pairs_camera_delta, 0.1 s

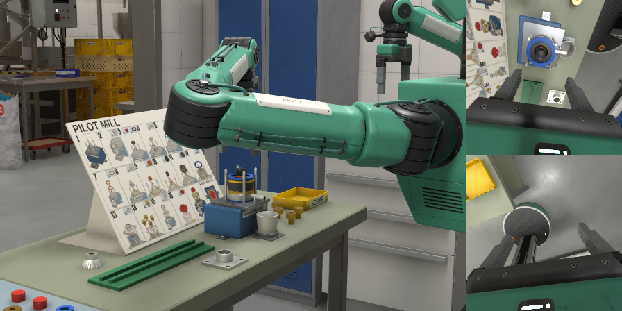R 440 -184 1857, 0 99 17, 69 -12 71, 110. L 12 -15 1499, 0 99 17, 83 9 -54, 74. Camera 440, 0 -99 -17

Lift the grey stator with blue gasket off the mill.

R: position x=+0 y=+0 z=+0 rotation rx=+0.0 ry=+0.0 rz=+0.1 | L: position x=+4 y=+24 z=+32 rotation rx=+0.3 ry=+0.0 rz=+0.0
